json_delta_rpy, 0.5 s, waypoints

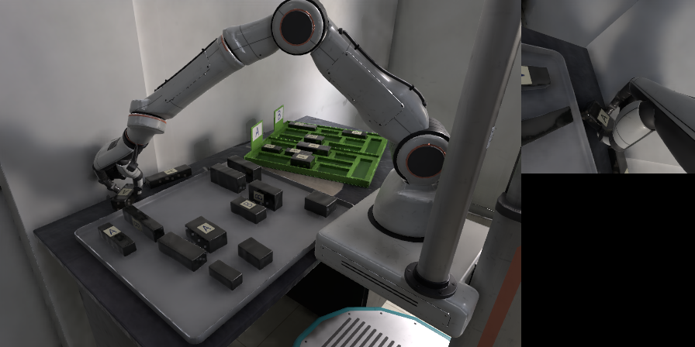R 732 357 42, 21 -28 -94, 80 60 0, 21, tips 21 37 176, 22 96 177, 9 62 96, -14 57 86, -30 57 77. Camera -193 732 573, 62 -63 -46, -71 -70 0

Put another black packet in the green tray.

{"arm": {"position": {"x": 0.5, "y": -0.7, "z": 66.6}, "rotation": {"roll": 0.3, "pitch": 0.3, "yaw": -0.5}, "grip": 0.05, "thumb": {"thumb_x": 3.3, "thumb_y": 36.4, "thumb_z": -12.0}, "index": {"index_x": 5.2, "index_y": -35.2, "index_z": -12.1}, "middle": {"middle_x": 0.0, "middle_y": 2.1, "middle_z": -5.9}, "ring": {"ring_x": -0.9, "ring_y": 2.9, "ring_z": -5.7}, "little": {"little_x": -0.5, "little_y": 2.1, "little_z": -5.0}}}
